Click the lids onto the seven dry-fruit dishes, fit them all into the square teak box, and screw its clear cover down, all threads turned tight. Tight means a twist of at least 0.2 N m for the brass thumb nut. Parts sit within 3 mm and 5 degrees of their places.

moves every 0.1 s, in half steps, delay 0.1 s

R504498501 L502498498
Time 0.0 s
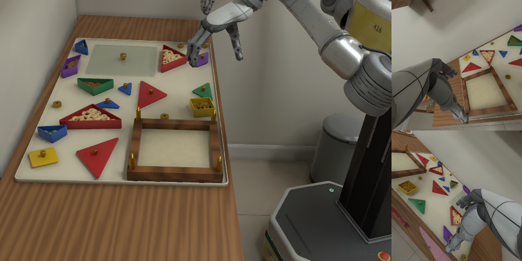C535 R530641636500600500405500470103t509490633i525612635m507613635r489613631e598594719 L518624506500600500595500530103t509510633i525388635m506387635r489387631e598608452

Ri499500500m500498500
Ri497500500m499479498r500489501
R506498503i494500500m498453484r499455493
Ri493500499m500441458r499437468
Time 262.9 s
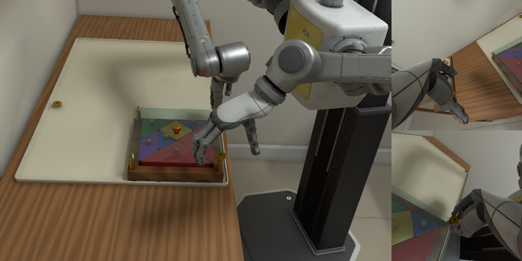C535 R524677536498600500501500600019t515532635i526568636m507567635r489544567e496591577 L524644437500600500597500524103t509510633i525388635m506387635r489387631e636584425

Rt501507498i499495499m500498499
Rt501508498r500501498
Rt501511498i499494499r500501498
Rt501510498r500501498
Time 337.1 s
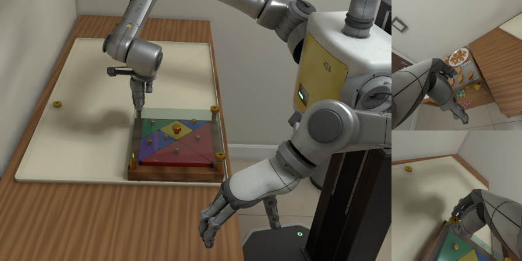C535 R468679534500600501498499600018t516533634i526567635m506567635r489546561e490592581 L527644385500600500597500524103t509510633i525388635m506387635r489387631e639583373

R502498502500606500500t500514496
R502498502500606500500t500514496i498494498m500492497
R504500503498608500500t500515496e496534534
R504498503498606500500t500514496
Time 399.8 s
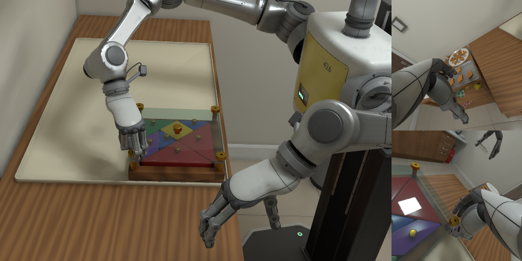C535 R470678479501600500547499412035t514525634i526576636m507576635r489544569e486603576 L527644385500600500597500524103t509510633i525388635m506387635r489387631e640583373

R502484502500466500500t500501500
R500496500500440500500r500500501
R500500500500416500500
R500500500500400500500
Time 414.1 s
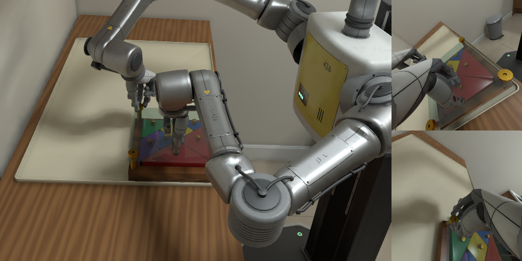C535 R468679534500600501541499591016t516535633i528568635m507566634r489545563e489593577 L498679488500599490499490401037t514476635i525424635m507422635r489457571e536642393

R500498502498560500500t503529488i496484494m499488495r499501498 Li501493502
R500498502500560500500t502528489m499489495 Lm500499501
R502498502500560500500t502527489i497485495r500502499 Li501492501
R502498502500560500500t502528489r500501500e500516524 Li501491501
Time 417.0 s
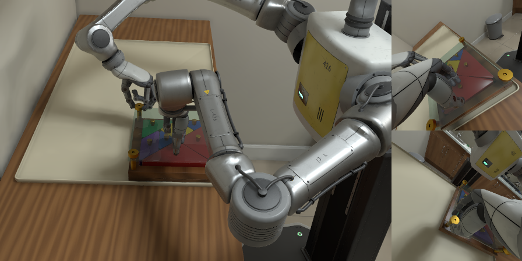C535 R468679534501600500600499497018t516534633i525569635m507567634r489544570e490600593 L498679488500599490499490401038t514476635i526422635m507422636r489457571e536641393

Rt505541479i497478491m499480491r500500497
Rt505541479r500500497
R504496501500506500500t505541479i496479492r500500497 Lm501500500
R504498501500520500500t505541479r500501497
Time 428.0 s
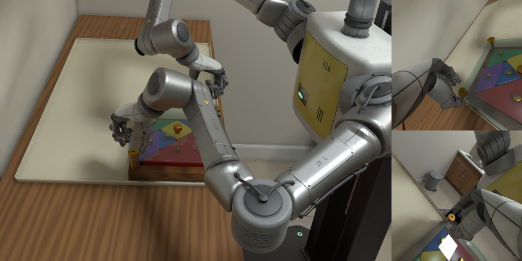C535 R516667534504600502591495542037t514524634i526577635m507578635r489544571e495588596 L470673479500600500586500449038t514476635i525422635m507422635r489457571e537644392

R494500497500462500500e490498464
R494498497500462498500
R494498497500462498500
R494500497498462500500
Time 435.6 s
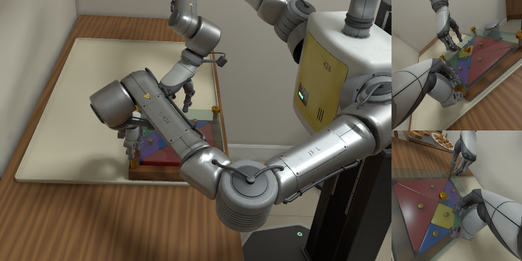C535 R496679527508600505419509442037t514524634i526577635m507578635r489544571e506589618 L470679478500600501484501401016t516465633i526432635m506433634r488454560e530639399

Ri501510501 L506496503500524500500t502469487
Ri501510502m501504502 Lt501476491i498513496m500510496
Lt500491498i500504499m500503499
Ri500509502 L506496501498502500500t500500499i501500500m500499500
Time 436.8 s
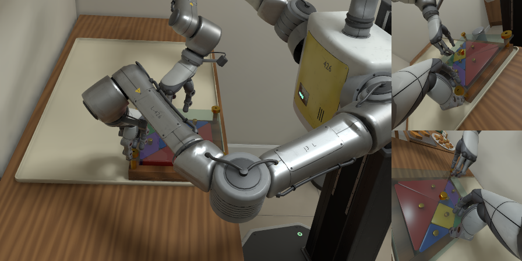C535 R497679527508600505419509442038t514524634i526578636m507579636r489544571e506589618 L470679479500600500470500405037t514476634i526422635m506422635r488455564e527639403

Lr501501505
Rm500501501 L498500500r501501505
Ri500508501 Lr500501503
L500500500
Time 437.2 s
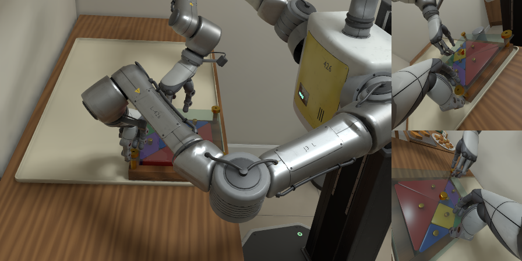C535 R497679527508600505419509442038t514524634i526578636m507579636r489544571e506589618 L470679479500600500470500405040t514478634i525422635m507421635r490456570e527639404

hold
Ri500508501
Lt500498500i500502500m500503500
Rm500501500 L500502500t501494500i500506500m500506500
Ri499507501 L500504500t501491500i500509500m500509500
Lt502490500i500511500m500511500
Rm500500501 Lt501491501i500509500m500504500
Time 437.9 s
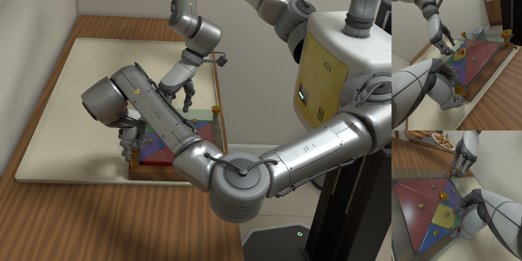C535 R497679527508600505419509442038t514524634i526578635m507579635r489544571e506589618 L470679479500600500470500405030t515473634i525427635m507427635r489457571e527639404

Ri500507501 Lt501493501i500501500m500499500
Lt501487496i499506498m499508497r500500499
Lt503471487i498514494m499517492r500500497
Lt502475488m499516493
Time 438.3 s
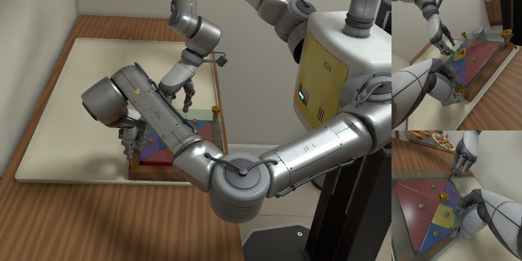C535 R497679527508600505419509442038t514524634i525578635m507578635r489544571e506589618 L470679479500600500470500405020t516467635i526431636m507430635r489457571e527639404

Ri500507501m500500501 Lt502474489i498517494m500517493r500500497
L502498500500508500500t503471488i497517494m500518493r500500497
L502498500500522500500t503467486i496519494m500519493r500500497
L500498500500538500500t504462483i496520493m499521491r500500497
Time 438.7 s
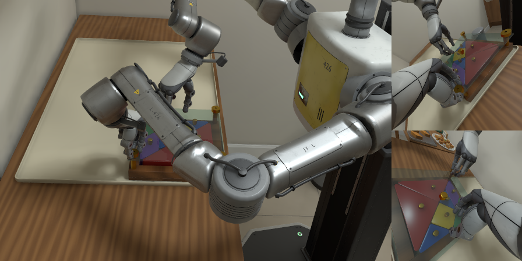C535 R497679527508600505419509442038t514524634i525578635m507578635r489544571e506589618 L470679479500600500468500405017t516466633i526434635m507432635r489456567e527639404

L500498500498550500500t505460480i496521491m498522489r500499497
L500500500498552500500t504461482i497521492m498521490r500499497
L500500500498546500500t504465484i497519492m498519491r500499497
L502498498498532500500t503468486i499519493m499515493
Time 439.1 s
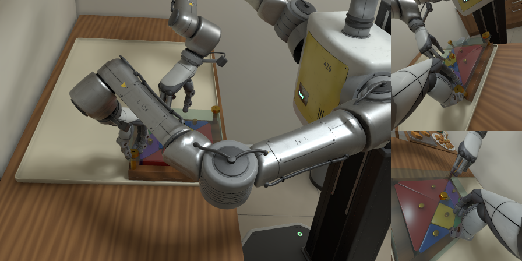C535 R497679527508600505419509442038t514524634i526578635m507578635r489544571e506589618 L470679479500600501439501420016t516466633i524433636m507434635r489456563e522638413

Lt503471488i498517493m499512494r500499498
Ri500505501 Lt501485495i499509497m500506497r500499500
Lt500500501i499500500m501500500r500500501
Ri500505502 Lt500501500m501499500
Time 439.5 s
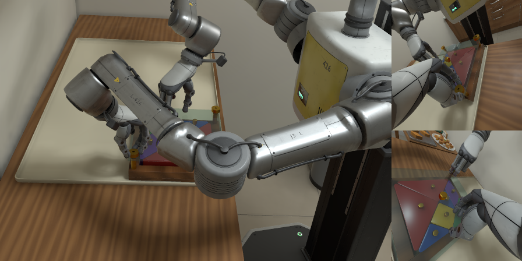C535 R496679527508600504419509442038t514524634i525579635m507577635r489544571e506589618 L470679479500600500429500430016t516466633i525432635m506436635r489455561e520637417

L503498496i500499500r500501501
Lt500500499m501500499
Ri501504501 L500498498500500500500m500500499
Lt499504500i500496500m500496500
R504516503 Lt499508500i500491500m500490500r500501504
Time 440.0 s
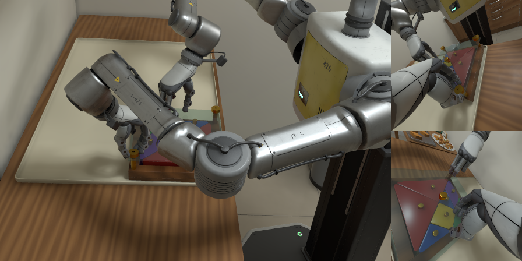C535 R496679527508600504419509442037t514524634i525578636m507577636r489544571e506589618 L470679479500600500429500430021t515469634i525430636m507433635r489455562e520637417

Rm500502500 Lt499509500i500490499m500486499r500501506
Lt499505501i500495500m500491500r500501506
L502500500t500502500m500497500r500500505
L502494500t500499500i501502500m500502500e498490502
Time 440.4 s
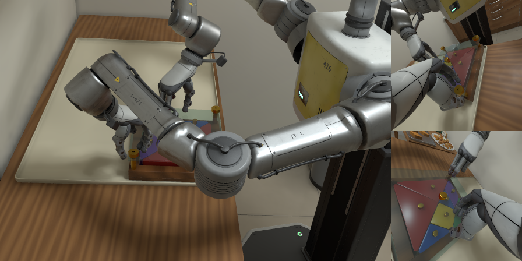C535 R496679527508600504419509442037t514524634i526578636m507578636r489544571e506589618 L470679479500600500429500430040t514477634i525421635m507420635r489457568e520637417

L502476498t500499500m500503500r500500502
Ri501504501 L508462499500498500500
Rm500501500 L522456500500494500500
L545458499500488500500
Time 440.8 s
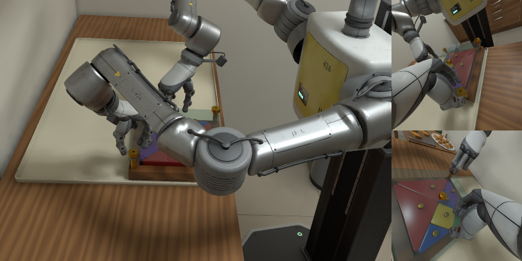C535 R496679527508600504419509442038t514524634i526578636m507578635r489544571e506589618 L470675479500600500429500429038t514477634i526423635m507422635r489457571e520634416

L573468502500480500500
L593480503502474500500e545506422
L603488503502470498500e551508421
L605494501502468498500e555508426
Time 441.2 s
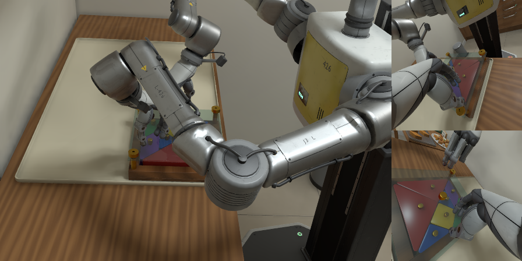C535 R496679527508600504419509442038t514524634i526578636m507578635r489544571e506589618 L484667480499600500440499420037t514477634i526423635m507423635r489457571e527633403

L605500501502470498500e558504428
Ri500503500 L605504503503470496500
L599506504501472496500
Rm500499500 L591512503500474498500
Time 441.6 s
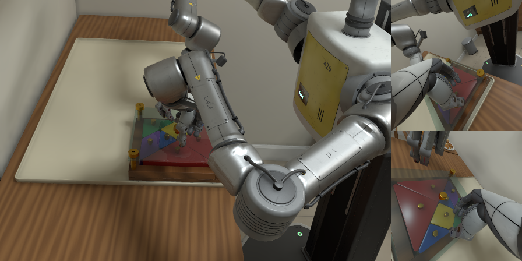C535 R496679527508600504419509442038t514524634i526578635m507578635r489544571e506589618 L507667480499600500460500408037t514476634i526423635m507423635r489457571e540633387

L579518503502476498500
L562524502502482498500
L538526502500490498500
Ri501503502 L518524503500496498500
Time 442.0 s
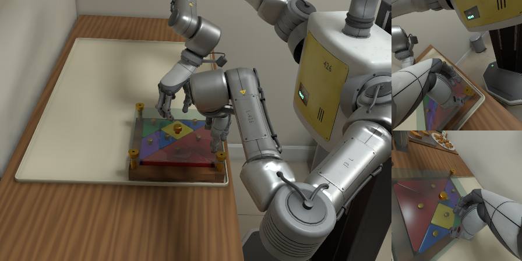C535 R496679527508600505419509442037t514524634i525578635m507578635r489544571e506589618 L524670481499600500476500403037t514476634i526423635m507423635r489457571e549635378

hold
Ri501503502m500501501
hold
Ri501503501
L500504500
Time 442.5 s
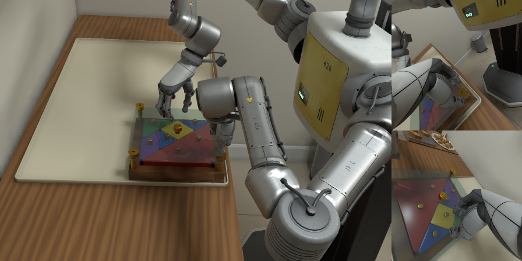C535 R496679527508600505419509442037t514524634i525578636m507578635r489544571e506589618 L526674481500600500478500402037t514476634i526423635m507423635r489457571e551637378

L500516498
L500524498t500498500i500502500m500502500
L500524500t501494500i500506500m500506500
L500520500t501491500i500509500m500509500
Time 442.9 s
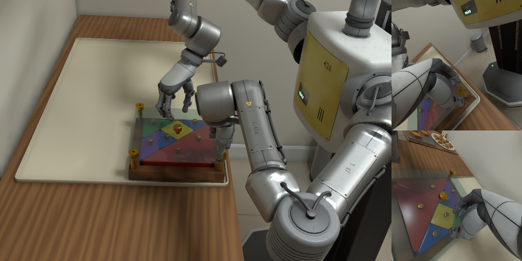C535 R496679527508600505419509442037t514524634i526578636m507578635r489544571e506589618 L526677480500600500478500402037t514476634i526423635m507423635r489457571e551639378

Lt502489500i500511500m500510500
Rm500501500 Lt500493498i499503499m499503499
Lt502478493i498509497m499509496r500499497
Lt504462482i497517493m499517491r500500497
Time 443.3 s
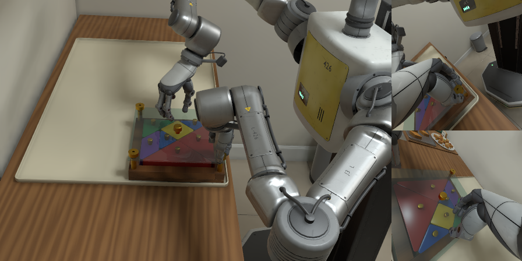C535 R496679527507600505419509442037t514524634i526578636m507578635r489544571e506589618 L526679480500600500478500402020t515469635i526432636m507431635r489457571e552640378

Lt505457478i497521492m499520490r500500497
Lt505457478i497522491m499521490r500500497
Ri501504501 Lt505457478r500500497
L502498502500504500500t505458478r500500497
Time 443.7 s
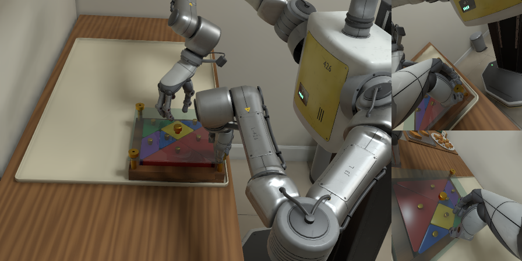C535 R496679527508600505419509442037t514524634i526577635m507578635r489544571e506589618 L526680480500600500478500402016t516465633i527433635m507433634r489456567e552641378

L504498503500518500500t505460480i495520492m497519491r500499497
L504498501500534500500t504463482i495518493m497517492r500499497
L502498500500546500500t504465484i495517494m498516493r500499497
L502498502500554500500t503466485m499515494
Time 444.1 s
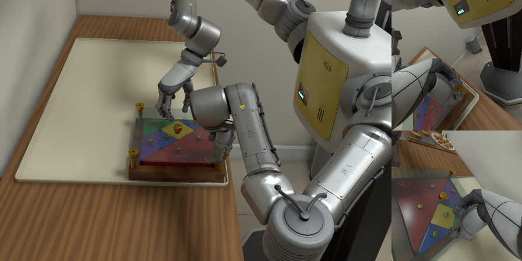C535 R496679527508600505419509442037t514524634i526578635m507578635r489544571e506589618 L526680480500600500465500406016t516466633i527433635m506433634r489455563e549640379

L502498502500556500500t503467486m499514494r500499498
L502498500498556500500t503468486
L502498502498558500500t503469487i498518494m500513494r500498499
L502498502498558500500t502470487i498517494
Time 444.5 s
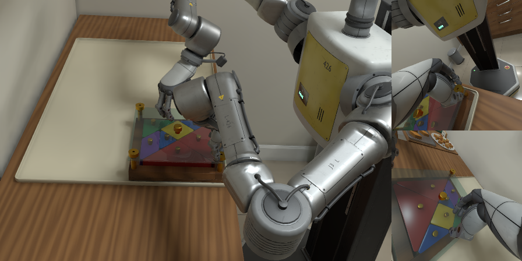C535 R496679527508600505419509442037t514524634i526578635m507578635r489544571e506589618 L526679480500600501431500428016t516465633i525432635m505434634r489454561e541641387

L502498500500556500500t502470487m501512494
L502498500500556500500t502470488
Rm500500501 L504498499498556500500t502471488m500511495
L502498498498554502500t501471488e467482541
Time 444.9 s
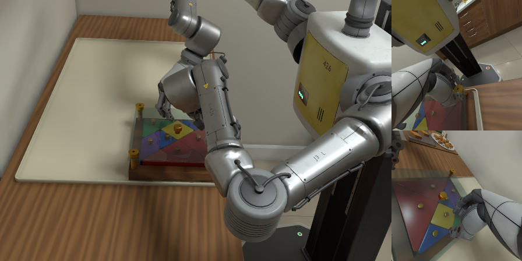C535 R496679527508600505419509442037t514524634i526578635m507578635r489544571e506589618 L526679481500600501407501463016t516465633i525431635m507435634r489453560e533641396

Re492500489 L502498498498546500500t501471488e471466530
L502498498500532500500t501471488e480464523
L502498498500516500500t501471488
Lt500482494i499511497m501506497
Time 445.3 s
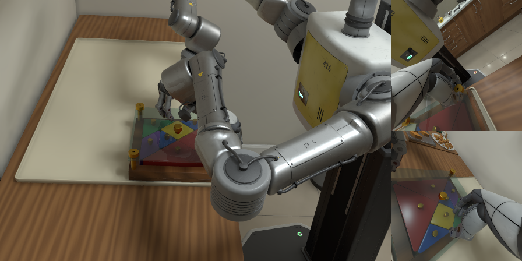C535 R496679527507600505419509442037t514524634i526578635m507578635r489544571e506588618 L526679481501600500400501495015t516465633i525431635m505435634r489453560e527636403

Lt500497499i500502499m500501499e498484502
L505496497t500501500i500499500m500499500
hold
Ri500504501 Lt500500499i499499500m500499500
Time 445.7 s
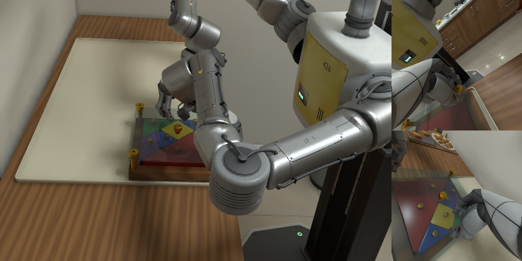C535 R496679527507600505419509442037t514524634i526578635m507578635r489544571e506588618 L526679481501600500400501497018t516467634i526431635m505435634r489453560e527633403

Lt500499499i500498500m500499500
Lt500502499i500496500m500496500
Lt499507500i500492500m501490500r500502504
Lt498510500i500492500m502486500r500501505
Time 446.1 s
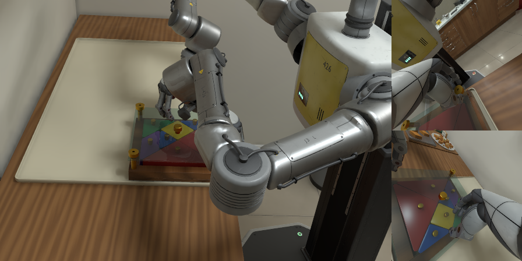C535 R496679527507600505419509442037t514524634i526578635m507578635r489544571e506588618 L526679481501600500400501497024t515470633i526428635m505431634r489453560e527633403

L500500500t499507501i500495500m502491501r500501506
Rm501500500 Lm501497501r500501506
R506510503 L500490500t500500501
R506500503 L502474500r500502504
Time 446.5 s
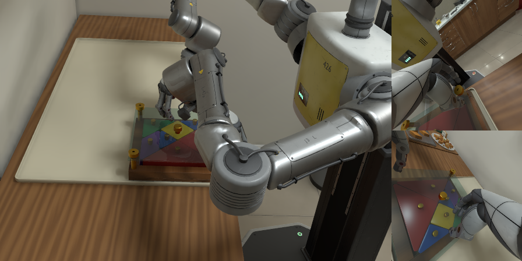C535 R496679527508600505419509442037t514524634i526578635m507578635r489544571e506588618 L526679481501600500400501497041t514478634i525421635m507421635r489455568e527633403

R504484503 L502454498t500499500
R502468502m499500500 L501436496
R502448500i500498500 L502422488t500503500i500497500m500497500e503442496
R502430500i500497499 L502418478t499507500i500493500m500493500
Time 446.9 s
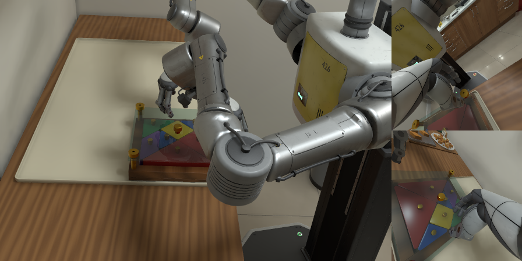C535 R496674528509599506419511442039t514524634i526581636m507578635r489544571e508586619 L525668480500600500400500497040t514477634i525421635m507421635r489457571e527627403

R499416506t499496500i500500499m500504500 L498422465t498510500i500490500m500490500
R494412513500500502500t499493500i500505499m500507500 L494430450t498511500i500489500m500489500e527432472
R486414526t498490500i500509500m500510500 L490438436t499509500i500491500m500492500e539430460
R479418539498500502500t498489500i500511500m500511500 L490448425i500495500m500495500e546440457
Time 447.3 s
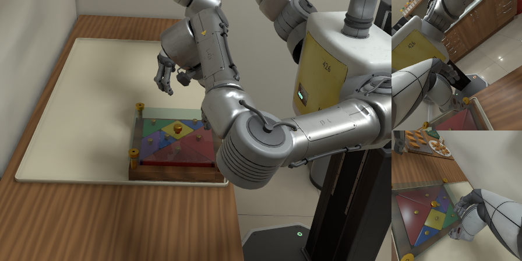C535 R495656530508600506419510442047t513519634i526582635m507583635r489544571e515580625 L524651471500600501400500497062t512488634i526410635m507410635r489457571e531612398

R471432556497500504500t498490500i500510500m500509500 L490462415e552448456
R460452570497500506500i500506500m500506500 L487474409e560444455
R454474584497500506500 L485484404e561446459
R449488591495500507500t500499500 L484492400e558454465
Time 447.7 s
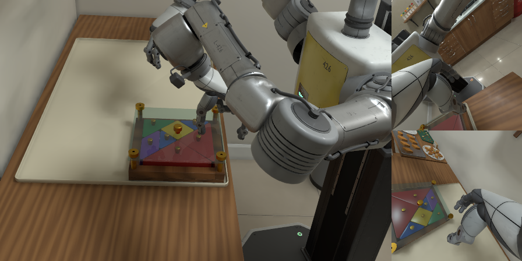C535 R487643543505600503419506442068t512509634i526593635m507593635r489544571e529582638 L521643452501600501400501497069t512492634i526407635m507407635r489457571e543599387

R451498587495500507500 L486498398e555460471
R457500578497502506500 L486500398e552458478
R466500561499502506500 L487500396e547458485
R477500541499500504500 L485500396e542462491
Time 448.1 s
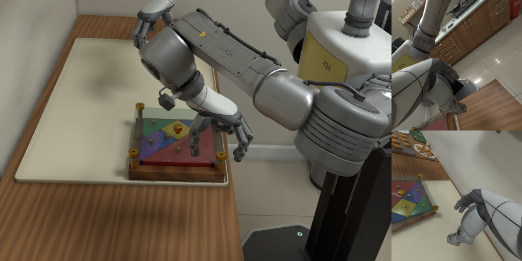C535 R477643562501600500418500442069t512508634i526594635m507594635r489544571e542589649 L518642431501600501400501497069t512492634i526407635m507406635r489457571e556589380

R488498522 L486502402e533466497
L488502413e525476498
L491500432e514486498
L494502452e506488503
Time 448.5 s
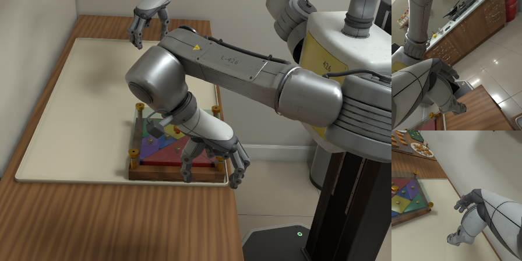C535 R474643566500600500418499442069t512508634i526594635m507594635r489544571e546591651 L515642411501600502400501497069t512492634i526407635m507406635r489457571e565582378

L498502473e501488506
L500500490
L502498498498500502500
hold
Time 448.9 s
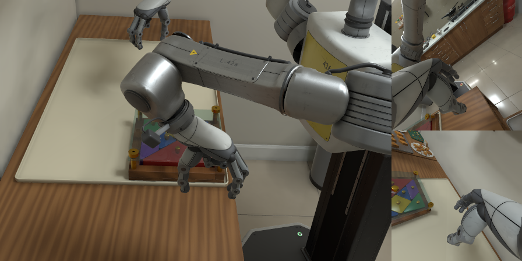C535 R474643566499600500418499442069t512508634i526594635m507594635r489544571e546590651 L514643406501600501400501497069t512492634i526407635m507406635r489457571e566580379

hold
hold
hold
hold
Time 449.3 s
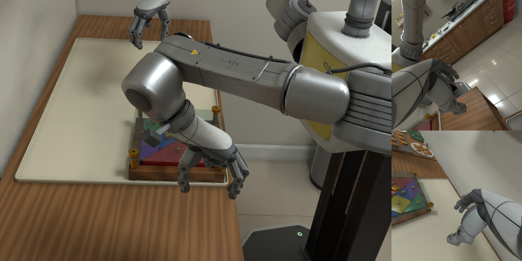C535 R474643566499600500418499442069t512508634i526594635m507594635r489544571e546590651 L514643406500600500400500497069t512492634i526407635m507406635r489457571e567580379

hold
hold
hold
hold
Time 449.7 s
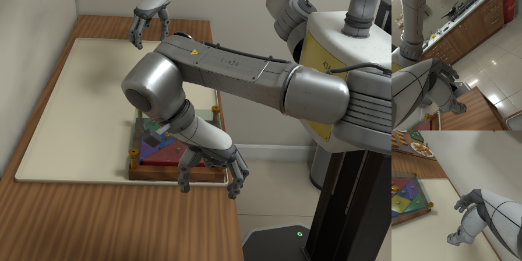C535 R474643566499600500418499442069t512508634i526594635m507594635r489544571e546590651 L514643406500600500400500497069t512492634i526407635m507406635r489457571e566580379

done
